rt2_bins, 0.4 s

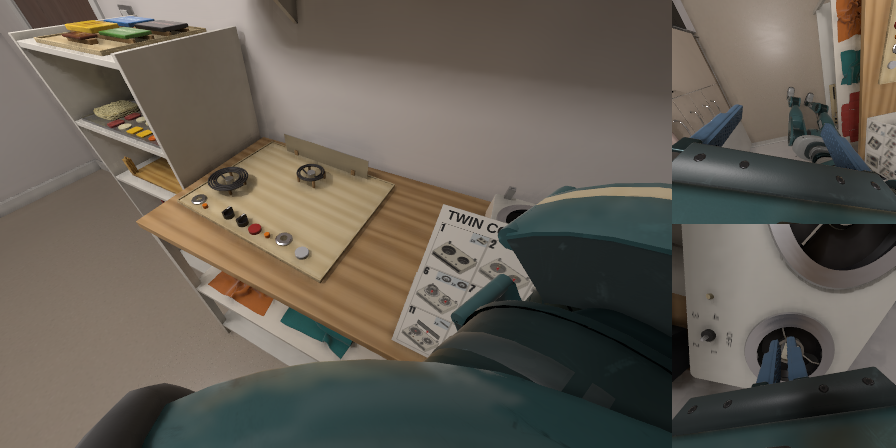R 13 -788 122, 0 0 -100, 84 -54 0, 10. L 328 296 493, 0 0 -100, 0 -100 0, 110. Base. Head -34 46. Camera 96 -45 564, 58 -39 -72, -56 -83 0

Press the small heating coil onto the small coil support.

0 128 128 149 128 128 128 231 128 128 128 128 128 128 0 128 128 128 128 128
